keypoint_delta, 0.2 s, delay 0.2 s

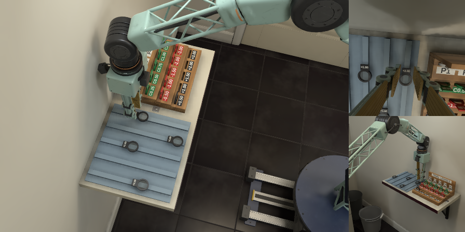R -70 1102 639, 5 100 -2, 29 0 96, 34. Base. Camera 1146, 5 87 49, 100 -6 0

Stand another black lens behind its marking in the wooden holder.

R498520500503500499499500501 B500500500
